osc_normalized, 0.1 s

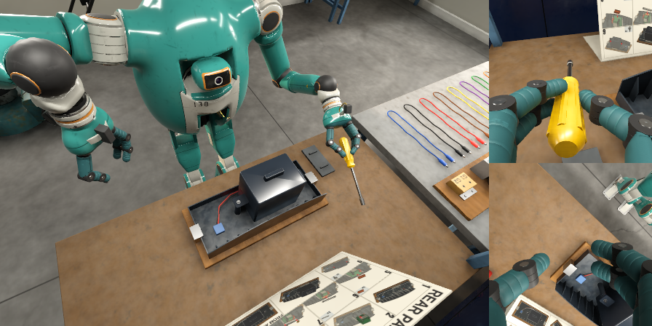R 337 -316 295, 0 0 -100, -69 72 0, 40, tips 0 -29 145, 12 28 147, -12 28 146. L 473 309 137, 91 -21 -36, -25 -97 -7, 12, tips 0 15 144, 12 -11 145, -12 -17 146. Base. Camera 704 -227 742, -46 31 -83, 47 88 6

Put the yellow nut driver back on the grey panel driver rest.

[0.000, 0.000, 0.000, 0.000, 0.000, 0.000, 0.36, 0.000, 0.000, 0.000, 0.000, 0.000, 0.000, 0.000, 0.000, 0.000, -0.085, -0.020, -0.103, -0.038, -0.103, 0.070, 1.00, 0.000, 0.014, 0.008, 0.000, -0.014, 0.008, 0.000, -0.012, 0.009, 0.000, 0.000, 0.000]
